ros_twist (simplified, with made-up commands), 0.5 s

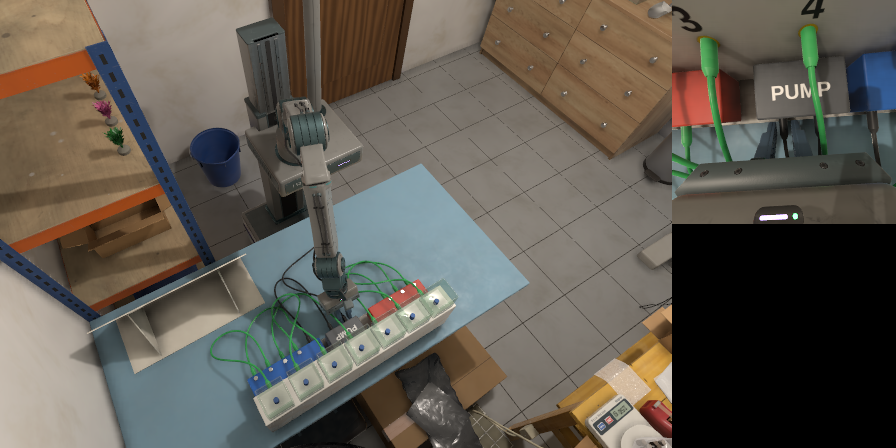R 671 -176 46, 39 1 -92, 0 -100 -1, 20. Base. Camera 1020 -444 1266, -45 29 -84, 52 85 2

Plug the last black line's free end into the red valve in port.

twist: {linear: {x: -0.099, y: 0.010, z: 0.134}, angular: {x: 0.00, y: 0.00, z: 0.50}}
gripper: {position: 0.020}
cmd_vel: {linear: {x: 0.000, y: 0.000}, angular: {z: 0.000}}
